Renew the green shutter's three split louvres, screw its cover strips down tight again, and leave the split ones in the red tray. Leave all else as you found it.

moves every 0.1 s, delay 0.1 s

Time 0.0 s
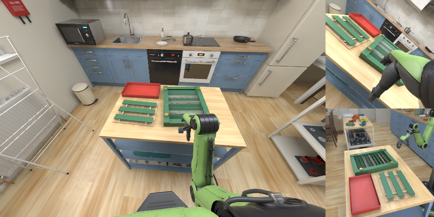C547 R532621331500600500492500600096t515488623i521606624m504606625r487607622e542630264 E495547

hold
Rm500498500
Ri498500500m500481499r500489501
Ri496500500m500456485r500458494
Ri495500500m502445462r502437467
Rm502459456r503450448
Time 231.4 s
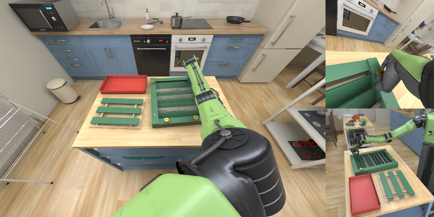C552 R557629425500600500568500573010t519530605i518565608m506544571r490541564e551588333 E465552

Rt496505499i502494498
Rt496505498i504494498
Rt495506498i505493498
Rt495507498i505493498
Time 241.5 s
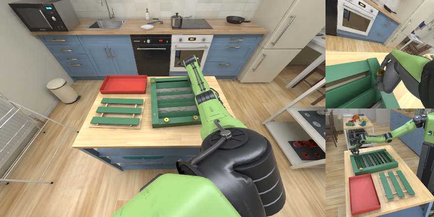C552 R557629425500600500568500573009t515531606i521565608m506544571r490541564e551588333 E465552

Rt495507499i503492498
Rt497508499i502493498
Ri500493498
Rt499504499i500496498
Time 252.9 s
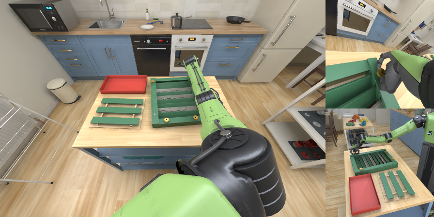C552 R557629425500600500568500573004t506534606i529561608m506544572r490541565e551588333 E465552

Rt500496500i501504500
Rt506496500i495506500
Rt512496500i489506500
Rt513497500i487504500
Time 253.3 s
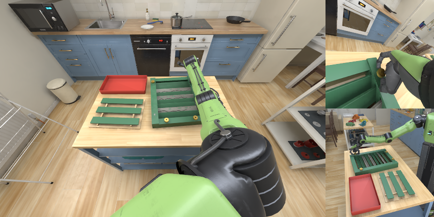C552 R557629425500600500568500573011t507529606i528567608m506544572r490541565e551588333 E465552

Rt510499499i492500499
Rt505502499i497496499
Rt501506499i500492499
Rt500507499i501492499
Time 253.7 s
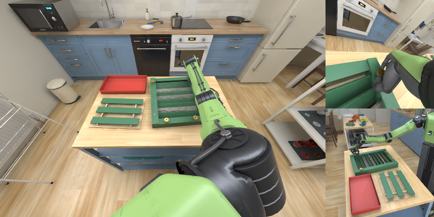C552 R557629425500600500568500573012t519529605i518567608m506544572r490541565e551588333 E465552

Rt498505499
hold
Rt496505499i502494498
Rt496505498i504494497
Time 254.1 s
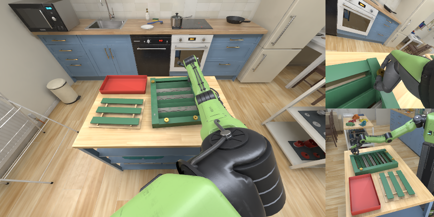C552 R557629425500600500568500573009t518531606i518565608m506544572r490541565e551588333 E465552

Rt495506498i505493498
Rt495507498i505493498
Rt495507498i503492498
Rt496508499i502492498
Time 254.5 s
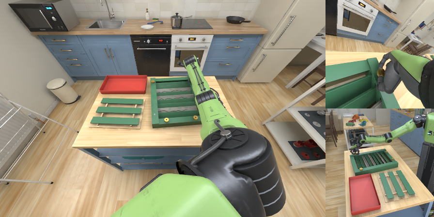C552 R557629425500600500568500573007t511532606i525563608m506544572r490541565e551588333 E465552

hold
Rt497500500i503500500
Rt496497500i504503500
Rt498496500i503504500
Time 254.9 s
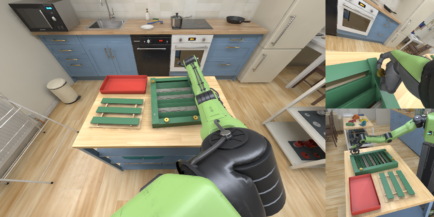C552 R557629425500600500568500573004t505533606i529561608m506544572r490541565e551588333 E465552

Rt503496500i498505500
Rt510496500i491506500
Rt514496500i487505500
Rt511498499i489502499
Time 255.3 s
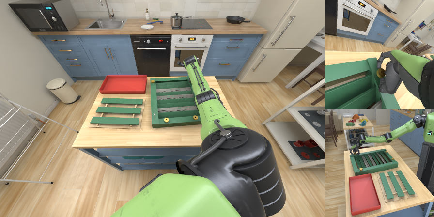C552 R557629425500600500568500573013t510528606i525568608m506544572r490541565e551588333 E465552

Rt506501499i494498499
Rt502505499i499494499
Rt500507499i501492499
Rt499506499i501493499
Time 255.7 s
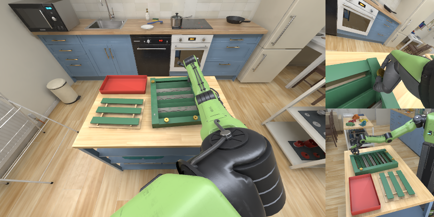C552 R557629425500600500568500573011t519530605i517566608m506544572r490541565e551588333 E465552

Rt498505499
Rt497505499i502494498
Rt496505499i504494498
Rt495505498i505493498
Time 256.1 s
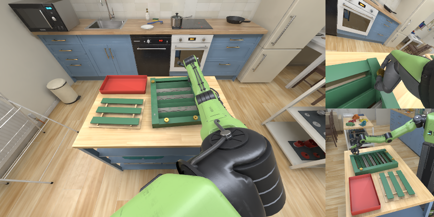C552 R557629425500600500568500573009t516531606i519565608m506544572r490541565e551588333 E465552

Rt495506498i505493498
Rt496507498i504492497
Rt497508498
Rt498508499i501493498
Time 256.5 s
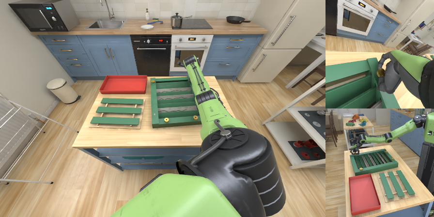C552 R557629425500600500568500573006t508533606i527562608m506544572r490541565e551588333 E465552

Rt496501500i502499500
Rt496498500i504502500
Rt496497500i503503500
Rt501496500i500505500
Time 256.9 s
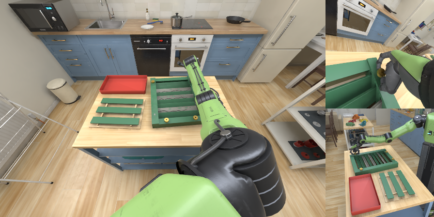C552 R557629425500600500568500573007t503532606i531563608m506544572r490541565e551588333 E465552

Rt507496500i493506500
Rt513496500i488505500
Rt513497500i488503500
Rt509500499i493499499
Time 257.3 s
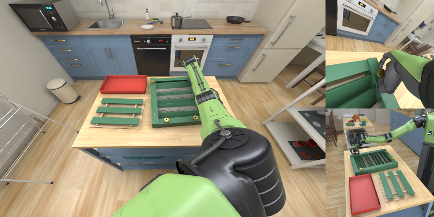C552 R557629425500600500568500573014t515527606i520569608m506544572r490541565e551588333 E465552

Rt504503499i498495499
Rt501506499i501492499
Rt499506499i501492499
Rt498505499
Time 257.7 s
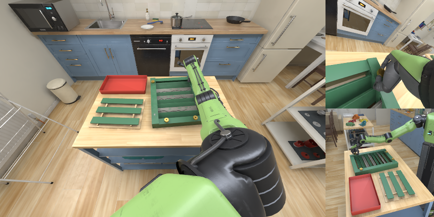C552 R557629425500600500568500573010t519530606i518565608m506544572r490541565e551588333 E465552

Rt497505499i501494498
Rt496505498i503494497
Rt495505498i504494498
Rt495506498i505493498
